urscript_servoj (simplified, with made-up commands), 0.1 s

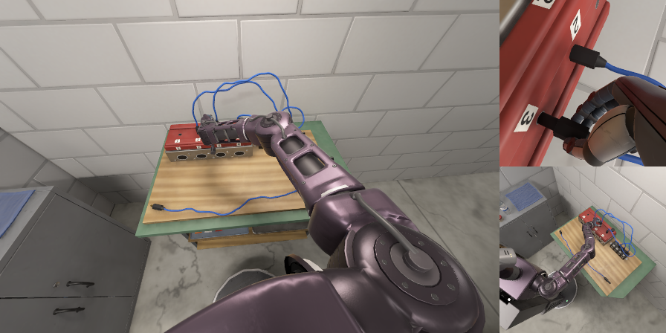R joints 79 16 -111 55 15 -49 31, 732 -158 165, 50 -72 -48, 81 59 -3, 15, tips 14 25 104, 19 52 105, 5 53 106, -8 36 47, -19 35 43. Torso joints 791. Base. Head -25 52. Camera 119 -34 644, 55 -26 -79, -43 -90 0
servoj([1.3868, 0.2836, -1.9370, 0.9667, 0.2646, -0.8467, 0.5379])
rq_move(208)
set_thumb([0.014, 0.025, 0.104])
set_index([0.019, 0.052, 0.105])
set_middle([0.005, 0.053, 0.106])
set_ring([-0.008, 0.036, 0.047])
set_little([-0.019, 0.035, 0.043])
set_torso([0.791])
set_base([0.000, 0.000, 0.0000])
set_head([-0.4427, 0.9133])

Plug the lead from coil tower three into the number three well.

servoj([1.3674, 0.2714, -1.9363, 0.9323, 0.2528, -0.8274, 0.5448])
rq_move(255)
set_thumb([0.016, 0.050, 0.094])
set_index([0.018, 0.039, 0.101])
set_middle([0.004, 0.041, 0.101])
set_ring([-0.008, 0.035, 0.047])
set_little([-0.018, 0.035, 0.043])
set_base([0.000, 0.000, -0.0001])
